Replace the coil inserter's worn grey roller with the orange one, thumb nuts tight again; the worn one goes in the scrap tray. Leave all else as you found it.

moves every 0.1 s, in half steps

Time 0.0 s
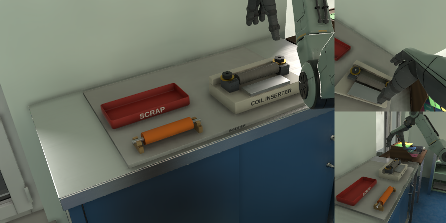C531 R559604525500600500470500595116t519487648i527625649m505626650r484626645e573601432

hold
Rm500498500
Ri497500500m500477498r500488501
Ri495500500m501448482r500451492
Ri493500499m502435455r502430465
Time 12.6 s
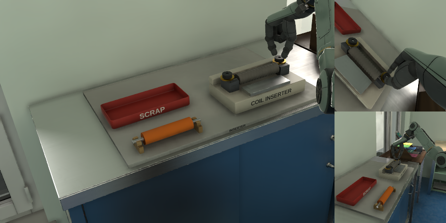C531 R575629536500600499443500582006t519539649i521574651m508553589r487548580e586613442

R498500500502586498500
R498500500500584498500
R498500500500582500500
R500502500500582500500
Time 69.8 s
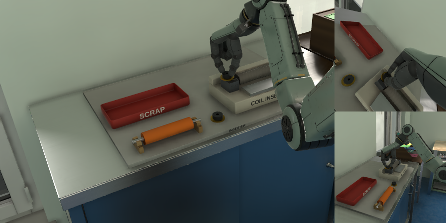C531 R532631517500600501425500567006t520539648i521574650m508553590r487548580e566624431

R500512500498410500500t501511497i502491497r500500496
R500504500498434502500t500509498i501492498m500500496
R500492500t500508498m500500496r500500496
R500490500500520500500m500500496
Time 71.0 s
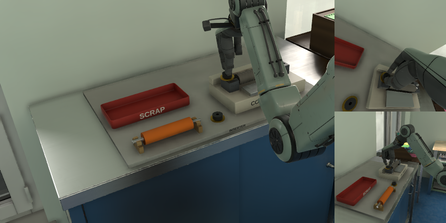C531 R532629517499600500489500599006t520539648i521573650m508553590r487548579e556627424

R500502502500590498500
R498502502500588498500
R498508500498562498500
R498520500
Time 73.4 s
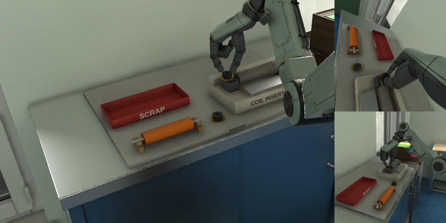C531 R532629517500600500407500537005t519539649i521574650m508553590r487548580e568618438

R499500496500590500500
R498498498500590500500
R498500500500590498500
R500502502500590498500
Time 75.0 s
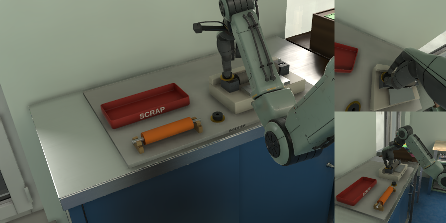C531 R532630517500600500497500600005t520539648i521574650m508553590r487548580e556628423

R500514500500412500500
R500514500498412500500t499499501
R500514500498410500500i500499500
R500514500498408502500t498499501
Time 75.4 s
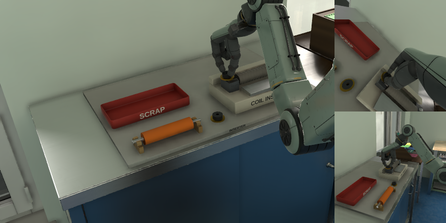C531 R532630517501600501435500576006t520539649i521574650m508553590r487548580e564625429

R500514500498408502500
R500512500498412502500
R500502500498444502500
R500492500500484502500t499499500
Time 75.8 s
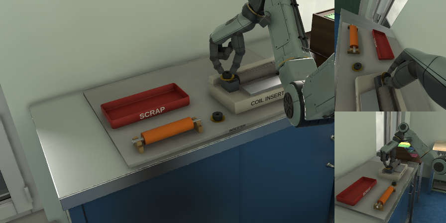C531 R532630517500600500404500528006t519539649i521573650m508553590r487548580e568616439

R500490500500530500500
R502494500500570500500
R500498498500586500500t501500499i500501500
R498500498500590500500t501501500
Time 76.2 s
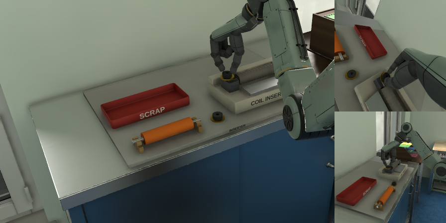C531 R532629517500600500424500565006t519538649i521573650m508553590r487548580e566622432

R498500500502590500500
R498500500502590500500
R500500500500590498500
R500500500500590498500
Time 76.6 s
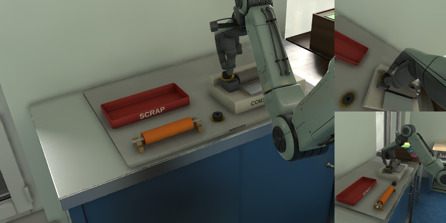C531 R532629517499600500484500599006t519539649i521574650m508553590r487548580e558627425

R498500500500588498500
R498500500500588498500
R498500500500586498500
R498510500500556498500
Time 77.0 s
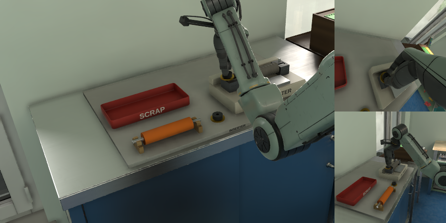C531 R532629517499600500549500587006t519539649i521574650m508553590r487548580e548624425

R498522500500516498500
R500518500498468498500
R500514500498428500500
R500514500498412500500t499500499
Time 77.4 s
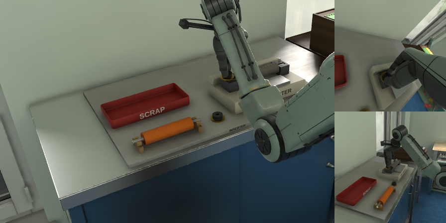C531 R532630517500600501533499594006t520539649i521574650m508553590r487548580e551627423

R500514500498408500500
R500514500498408500500
R500514500498412500500
R500514500498412500500
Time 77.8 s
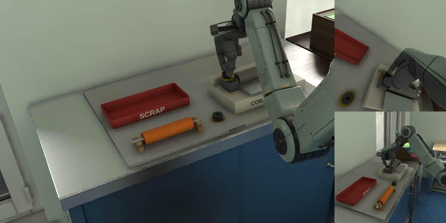C531 R532630517500600501474499597006t520538648i521573650m508553590r487548580e560628425

R500514500498410500500
R500514500498408500500
R500514500498408500500i500501501
R500512500498410502500
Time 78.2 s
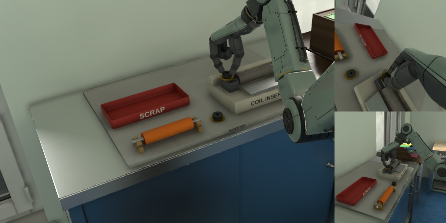C531 R532630517501600501419500559006t520538648i521573650m508553590r487548580e567621434

R500502500496440501500
R500492500498476500500t499502501
R500490500
Rt500501500
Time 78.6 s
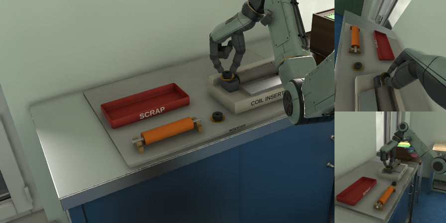C531 R532629517500600501404500526006t519539649i521574651m508553590r487548580e568616440

hold
Rt500499500
Rt500499500
hold
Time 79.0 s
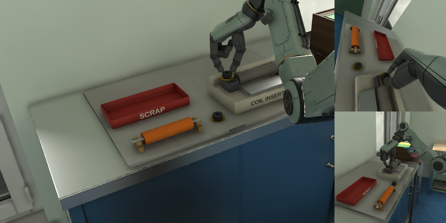C531 R532629517500600501404500526006t519539649i521574651m508553590r487548580e568616440

R500500498500514500500
R500500498500550500500
R500500500500570500500
R498498500500546500500
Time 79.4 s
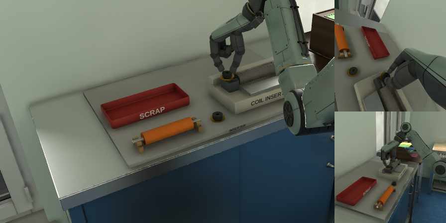C531 R533629517500600500417500555006t519539649i521574651m508553590r487548580e567621434

hold
R500502500500502500500
hold
hold
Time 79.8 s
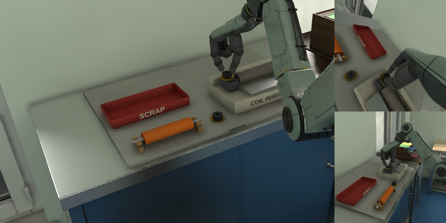C531 R532629517500600500420500561006t519539649i521574651m508553590r487548580e566622433

R500498498500538500500
R500500500500576500500
R498500500500590500500
R498500500500590500500
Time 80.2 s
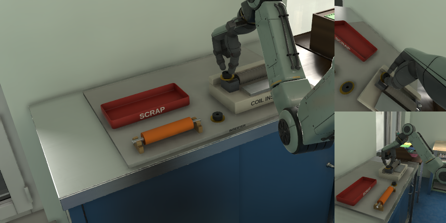C531 R532629517499600499456500590006t519539649i521574651m508553590r487548580e562626427

R500500500500590498500
R500500500500592498500
R498500500500592498500
R498500500500590498500
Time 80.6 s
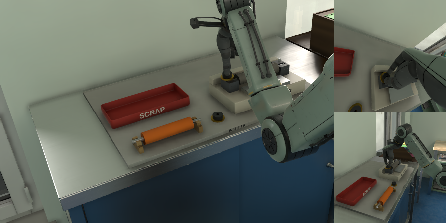C531 R532629517499600499524501597006t519539649i521574651m508553590r487548580e552626424

R498504500500578498500
R498514500500544498500
R500520500500502498500
R502516498500456498500
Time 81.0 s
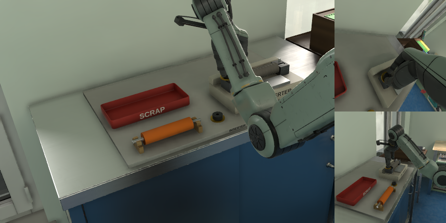C531 R532630517499600501554500584006t519538649i521573650m508553590r487548580e547624425

R500514498498424498500
R500514500498412500500
R500514500498408500500i500499499
R500514500498408500500
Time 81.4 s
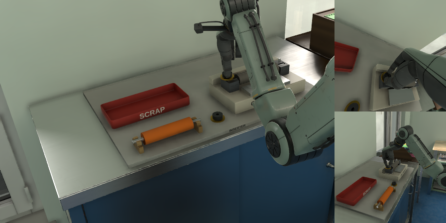C531 R532630517501600501495499600006t520538649i521574650m508553590r487548580e556628423

R500512500498408502500
R500512500498410502500
R500512500498410500500
R502506500500426502500t499501500
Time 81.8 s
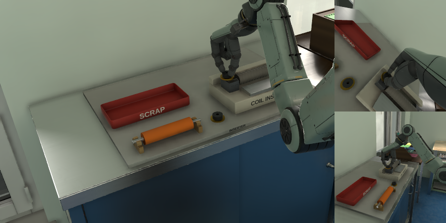C531 R532630517501600501432500574007t520538649i521574650m508553590r487548580e564625430

R502494500500462502500
R500488500498506502500t498502500i500500501
R500492500500552502500
R498496498500580500500t500501500
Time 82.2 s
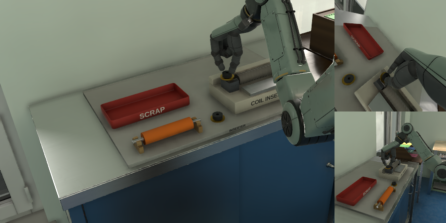C531 R532629517500600500429500570005t519539649i521574650m508553590r487548580e565624430

R499498496500588500500t501499500
R498498500500588500500t501499500
R500500502500588498500
R500500500500590498500
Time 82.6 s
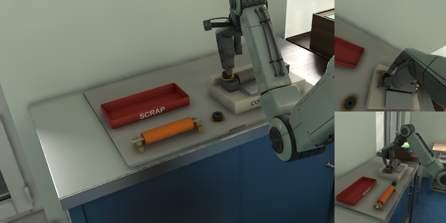C531 R532628517499600500488500599006t519539649i521574651m508553590r487548580e556627424

R498500500500592498500
R498500500500592498500
R498508500500564498500
R498520500500524498500
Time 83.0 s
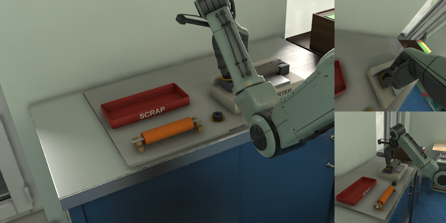C531 R532629517499600500555500583006t519539649i521574651m508553590r487548580e547624426

R500518500500478498500
R500514498498436498500
R500514500498414498500i500501500
R500514500498410500500
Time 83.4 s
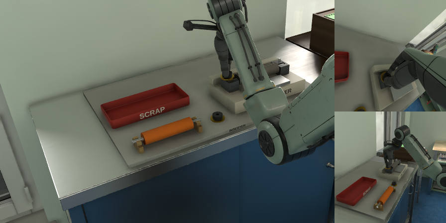C531 R532630517500600501521499598006t520538649i521573650m508553590r487548580e553627423

R500514500498410500500
R500514500498408500500t499501500
R500514500498408500500t498501500
R500514500498408502500
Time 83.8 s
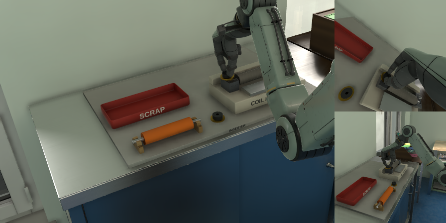C531 R532630517501600501454499589006t520538649i521573650m508553590r487548580e562627426

R500512500496412501500
R500502500498444500500
R500492500498484500500t499501499
R500490500498530502500
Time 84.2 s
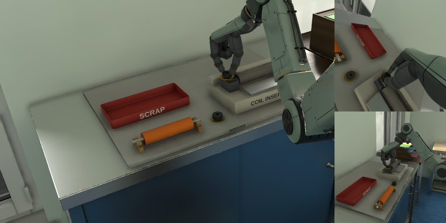C531 R532630517500600501422500563006t519539649i521574650m508553590r487548580e566623432

R500492500500568502500
R498498498502584500500t501499500
R498498498502588498500
R498500500500590498500
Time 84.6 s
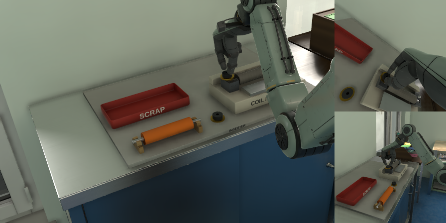C531 R532629517499600500463500593006t519539648i521574650m508553590r487548580e560627425

R500500502500590500500
R500500500500590500500
R498500500500592498500
R498502500500580498500
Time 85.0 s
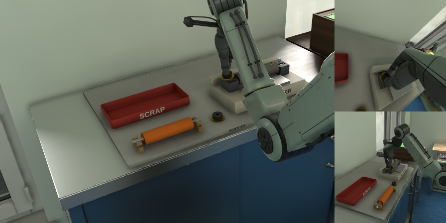C531 R532629517499600500540500592006t519539648i521574650m508553590r487548580e550625425

R498512500500544498500
R500520500500502498500
R502516500498456498500
R500514498498424498500
